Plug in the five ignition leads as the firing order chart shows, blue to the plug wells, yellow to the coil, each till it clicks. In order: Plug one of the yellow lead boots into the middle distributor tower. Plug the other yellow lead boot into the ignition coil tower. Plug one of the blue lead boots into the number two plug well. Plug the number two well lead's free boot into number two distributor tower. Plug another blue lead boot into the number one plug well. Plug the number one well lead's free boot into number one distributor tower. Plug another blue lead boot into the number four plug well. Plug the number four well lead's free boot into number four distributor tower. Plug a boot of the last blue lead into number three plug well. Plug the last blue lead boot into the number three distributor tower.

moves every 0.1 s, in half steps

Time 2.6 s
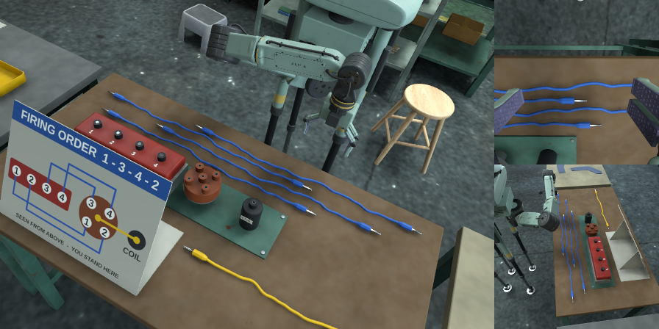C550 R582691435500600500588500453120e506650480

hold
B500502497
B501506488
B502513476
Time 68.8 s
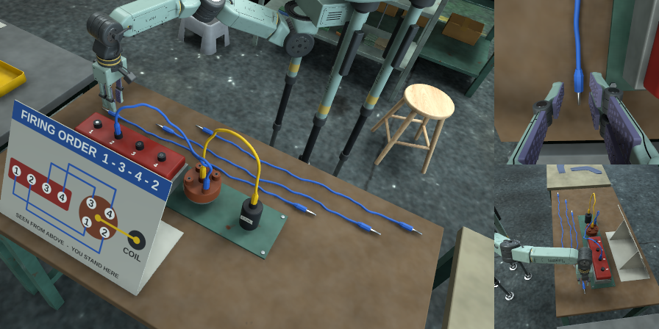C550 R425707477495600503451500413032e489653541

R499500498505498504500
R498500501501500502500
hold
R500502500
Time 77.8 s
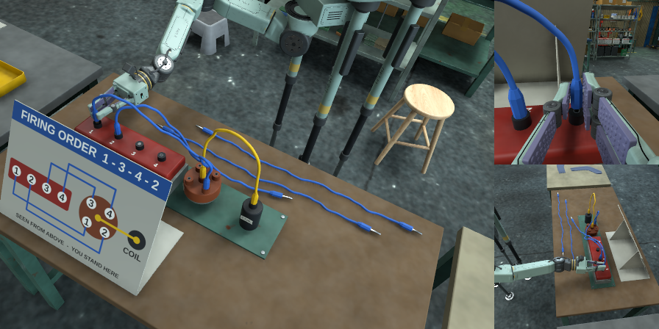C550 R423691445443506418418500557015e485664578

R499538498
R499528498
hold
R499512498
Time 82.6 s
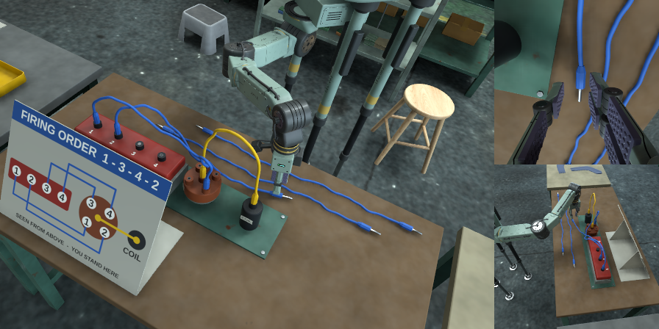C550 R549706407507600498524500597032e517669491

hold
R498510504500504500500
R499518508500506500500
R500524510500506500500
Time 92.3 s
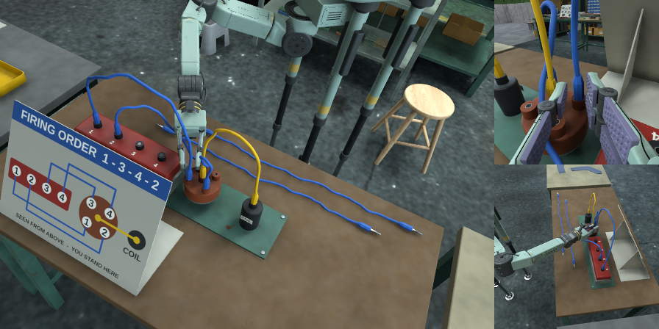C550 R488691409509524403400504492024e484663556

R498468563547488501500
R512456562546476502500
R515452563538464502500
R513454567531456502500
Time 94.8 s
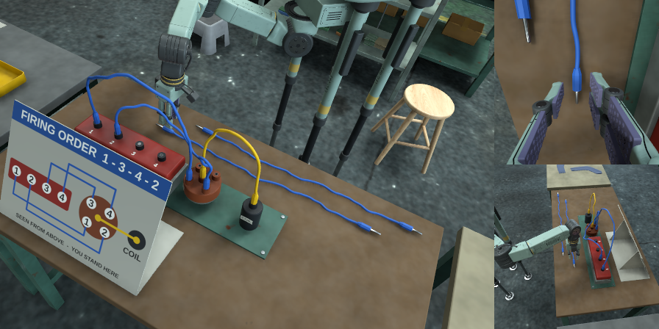C550 R469706463494600503452500412033e487654550

hold
R497518500
R494536499500498500500
R494546499
R499542498
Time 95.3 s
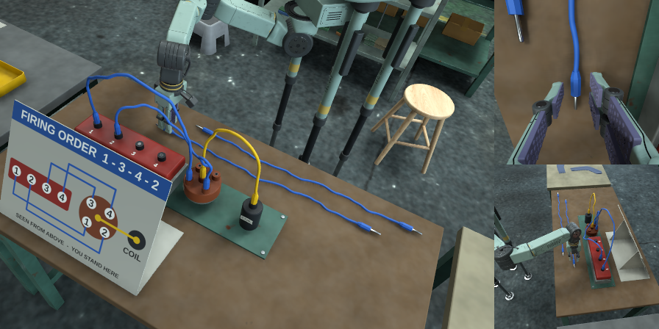C550 R468712463494600503453500412033e486656550

R500534500
R500526500
R500516500
R500508500
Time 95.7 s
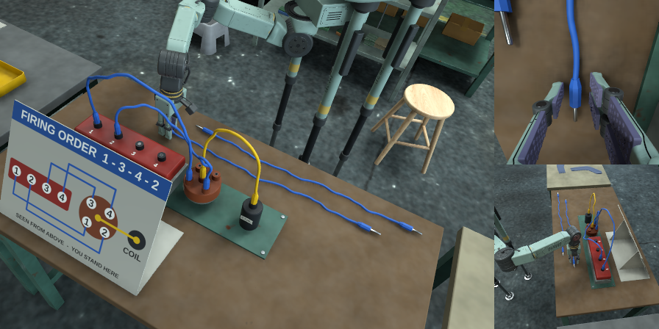C550 R468718463494600503453500412033e485659550

R500504500
hold
R500500500500500500467
hold
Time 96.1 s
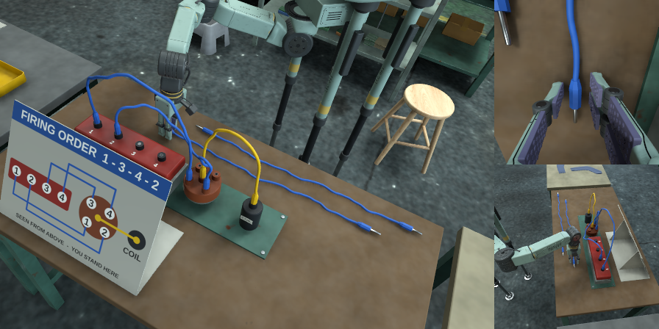C550 R468718463494600503453500412031e485659551

hold
hold
hold
hold
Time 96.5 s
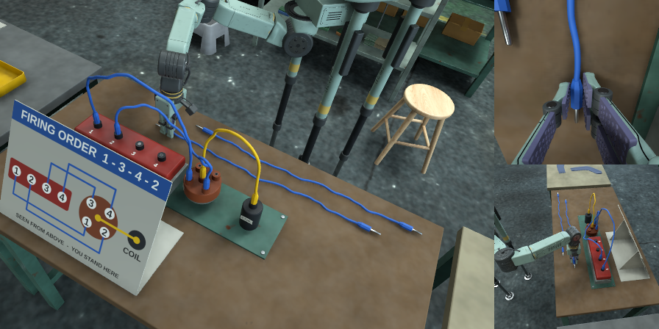C550 R468718463494600503453500412015e485659551

hold
hold
hold
hold
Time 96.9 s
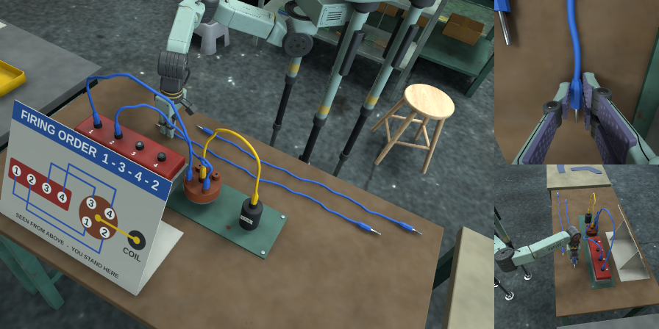C550 R468718463494600503453500412015e485659550

R502478499499500491500
R503456500494498482500
R506436501489500466500
R508432501483502456500
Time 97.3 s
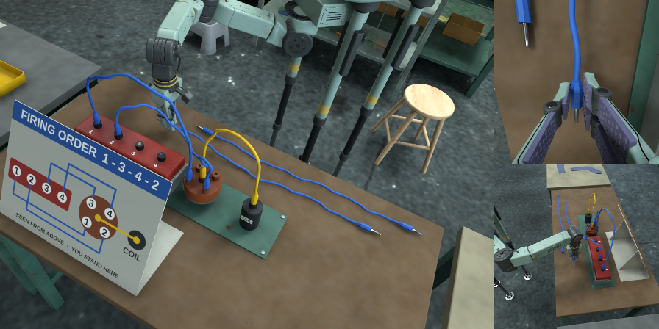C550 R469711463506600499453502412015e485659551

R513432501478504452500
R517440503476506453500
R518440502475510454500
R519442499475514454500
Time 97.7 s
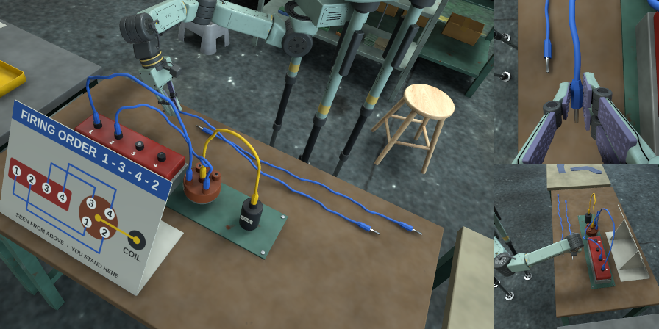C550 R472696463541589480449504414015e484664554

R520444493475516454500
R519446492474518457500
R518446487473522458500e493534535
R517444483472526461500
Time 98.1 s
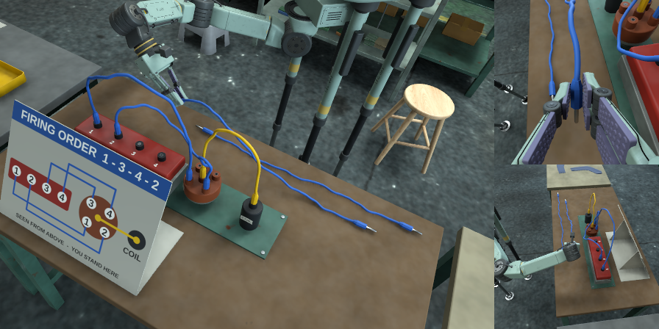C550 R476684461561567458439506421015e482671560

R517446478473528462500
R516448474475530464500
R515450472476534466500
R515452470475538469500
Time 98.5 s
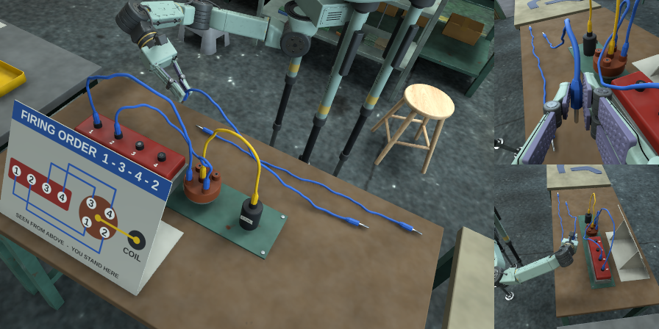C550 R480673456562543434424510436015e481679569

R511458467476540473500
R510462466477542475500
R509470464478544476500
R507478465478544479500
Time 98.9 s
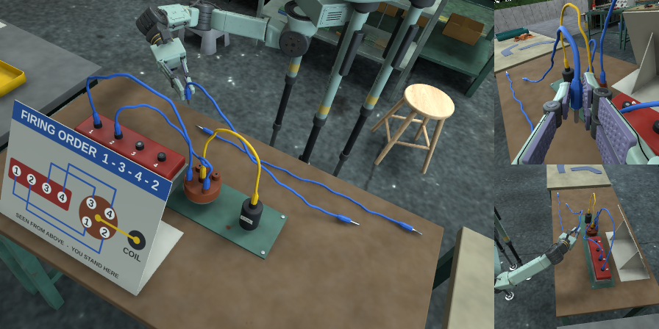C550 R482666449547524415412516456015e483686579

R506484467477544482500
R504488468474546484500
R506494471471544486500
R508498473467542489500
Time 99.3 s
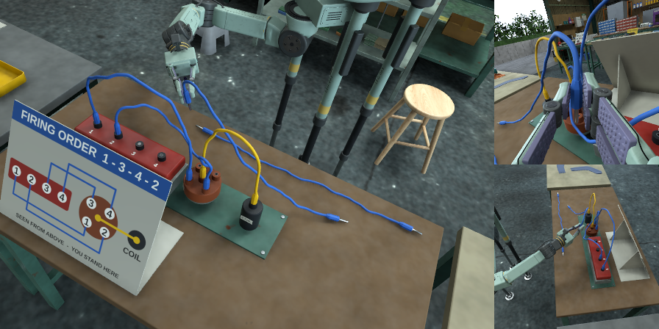C550 R483663442516500401404522485015e485687588

R509502474464538494500
R508506477464538501500e501432492
R504514478467542506500e497420465
R498518477473546507500e493426441
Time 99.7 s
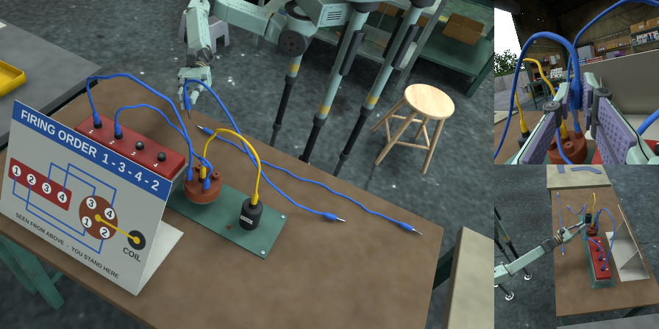C550 R484665437488476404402520507015e485674587

R493522476484548509500
R489526471494552509500
R484526467509552506500
R481528462520550501500
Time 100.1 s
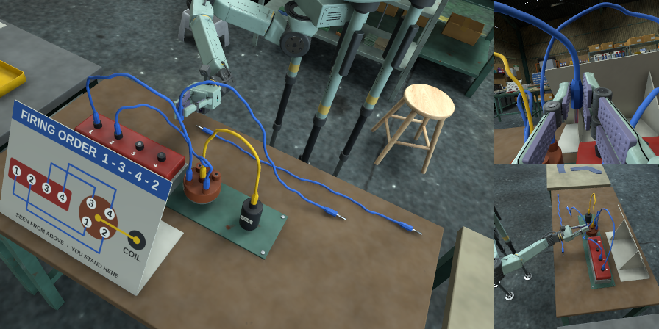C550 R481670431457473414410515540015e484663570

R476530459528546498500e506464405
R470534458533542494500e502498413
R468536462535534490500e500510431
R469536466535528490500e508494438
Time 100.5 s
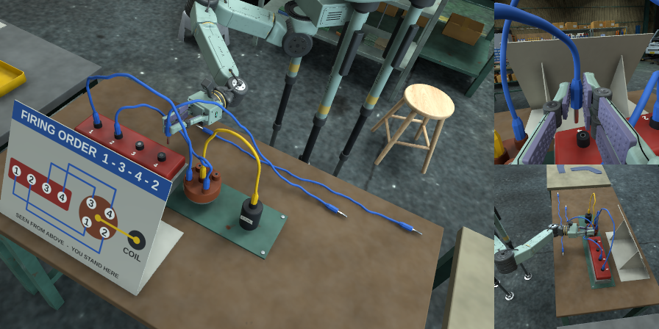C550 R476677424436490424423508564015e485660553

R474528474529520492500e511484453
R481520484521512492500e505500469
R489510491513506494500
hold
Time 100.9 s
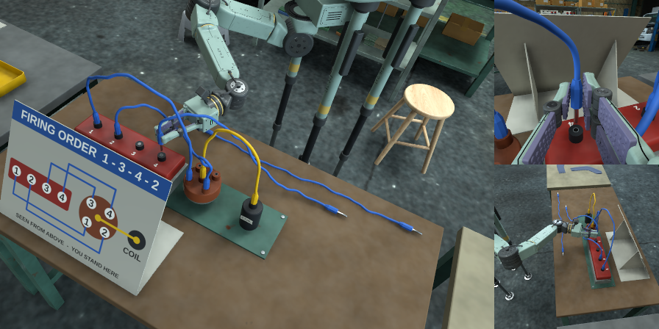C550 R471681420428506431431501572015e486659546

R502500499500500500500
hold
hold
hold
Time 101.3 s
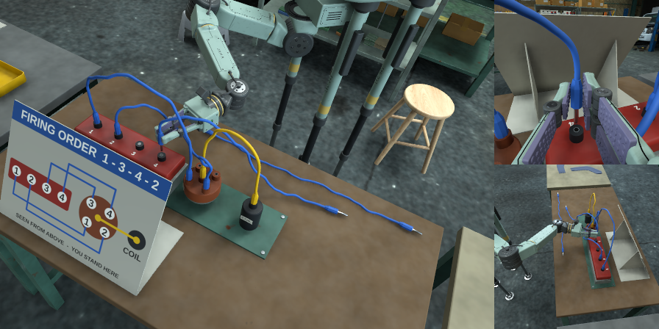C550 R471681420428506431431501572015e486659546

hold
hold
hold
hold
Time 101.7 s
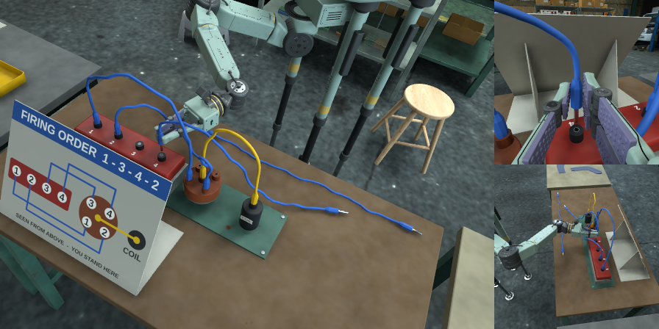C550 R471681420428506431431501572015e486659546

hold
hold
hold
hold
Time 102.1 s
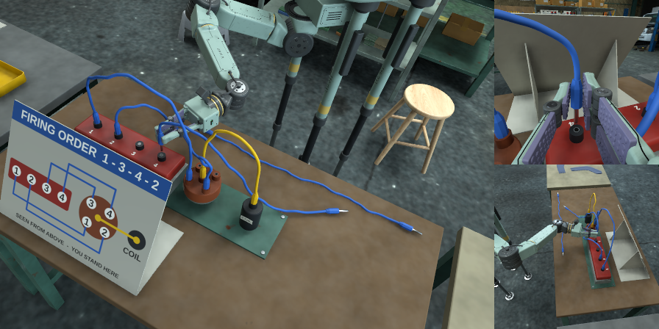C550 R471681420428506431431501572015e486659546

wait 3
R498508497502500499500
R495518496504500499500
R496522498
R499520498
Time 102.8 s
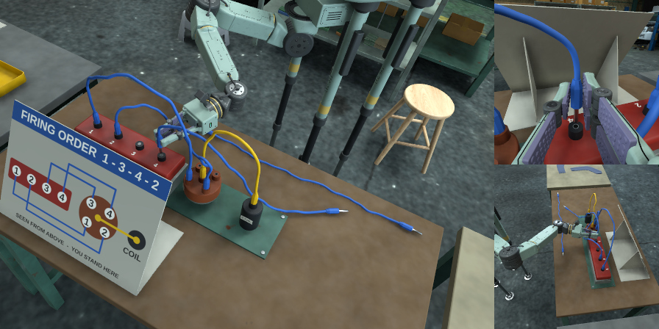C550 R471684419428507431431499572015e486660545

R500520500
R500522500
R500528500
R499532498
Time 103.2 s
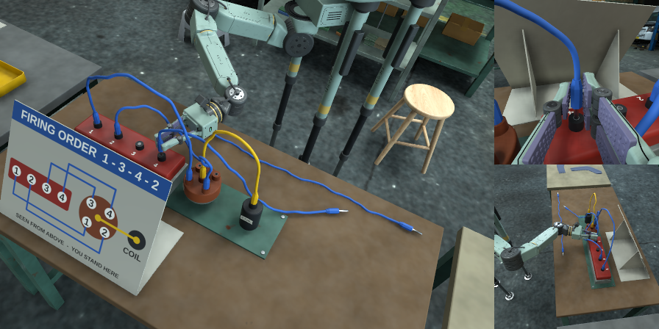C550 R471688419428507431431499572015e485663544

R497534500
R497532500
R496536498
R496538498
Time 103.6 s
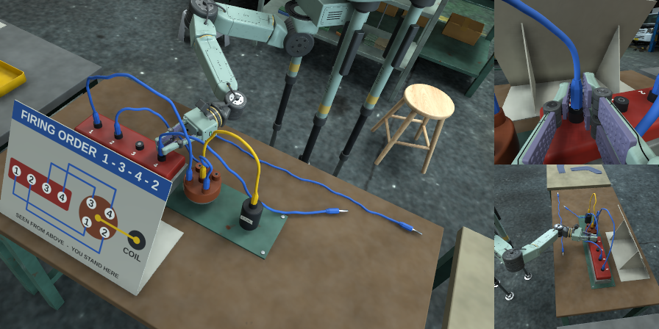C550 R471692419428506431431499572015e485666544

R496528498
R496522498
R496512498
R496502498
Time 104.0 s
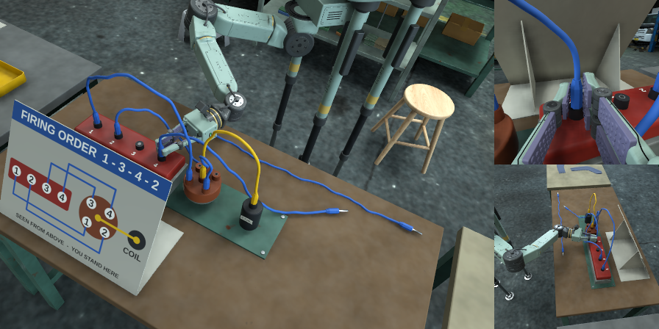C550 R471693419428506431431499572015e484667543

R496498498
hold
hold
R499500498500500500510
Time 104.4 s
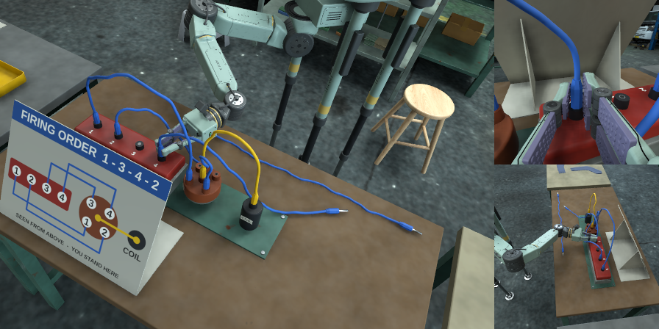C550 R471693419428507431431499572015e485666544

R499500498500500500508
hold
hold
R506492508
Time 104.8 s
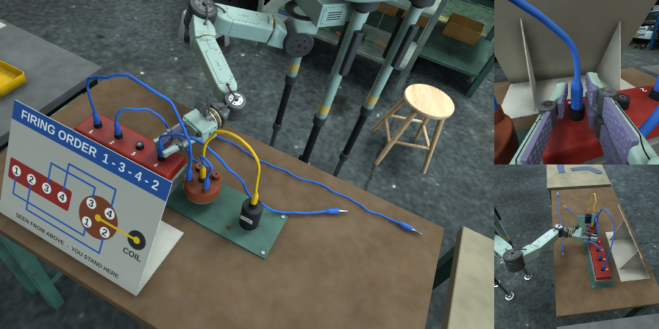C550 R471693419428507431431499572023e485666544

R519482521500502497500
R538470537501504492509e506466518
R557460550502504486500
R571458555502504479500
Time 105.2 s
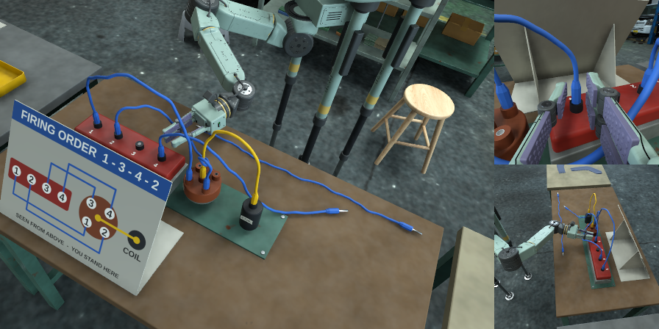C550 R476688425427511432432501573024e485660548

R580462554503504473500
R591474541503502466500e497510502
R598490521507500458500e494530475
R605504496511498453500
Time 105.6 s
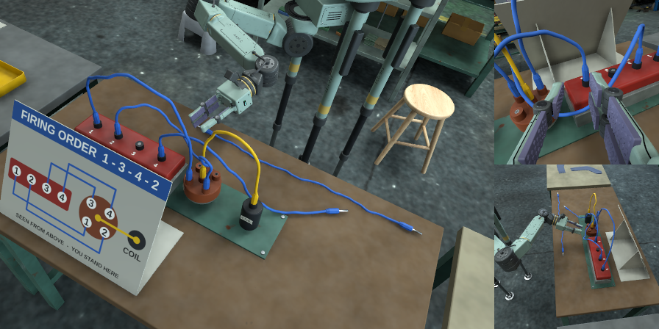C550 R496681435432531434435516574032e485660549

R604512478515498455500
R605518468519500457500
R601522463522504462500e533482405
R602524460522504465500e544478403
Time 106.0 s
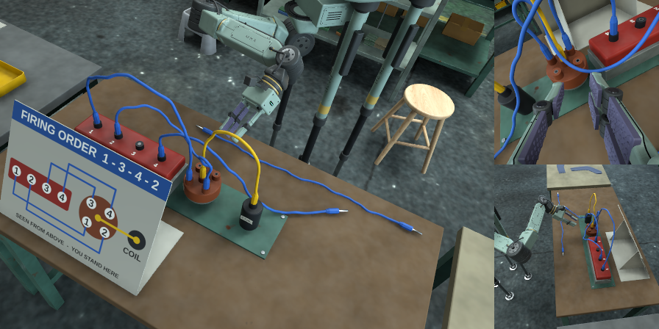C550 R515684430443554438440525576032e490660531

R599522457521506468500
R596522456522508469500
R595524455521508471500
R597524453521510471500
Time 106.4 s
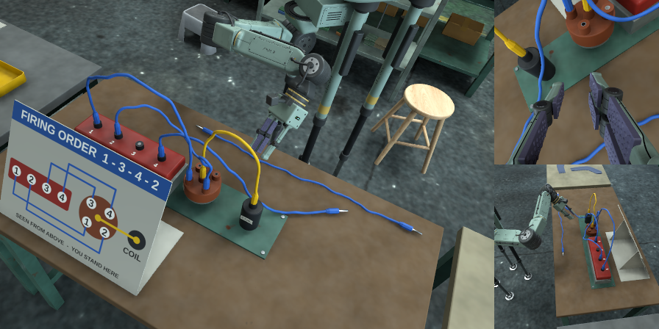C550 R536689421455575452451524583032e501659511

R592524454519510472500
R596524452519510472500e571512420
R596526452519510472500e574514425
R592524454516510471500e573518434
